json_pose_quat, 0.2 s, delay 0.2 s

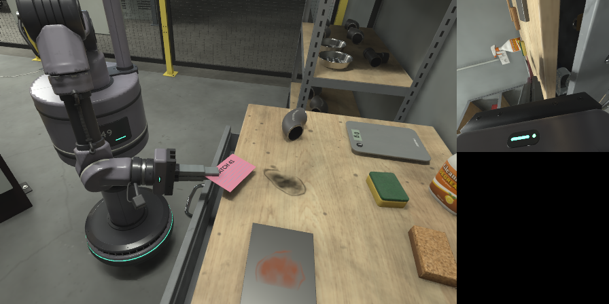R 574 157 937, 39 90 -16, -7 -15 -99, 1. Camera 1000 -101 1410, -64 45 -63, 56 83 3
{"arm": {"position": [0.574, 0.157, 0.937], "rotation": [0.633, -0.746, 0.159, -0.130], "gripper": 0.001}}

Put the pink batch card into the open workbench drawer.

{"arm": {"position": [0.541, 0.133, 0.963], "rotation": [0.538, -0.800, 0.230, -0.134], "gripper": 0.000}}
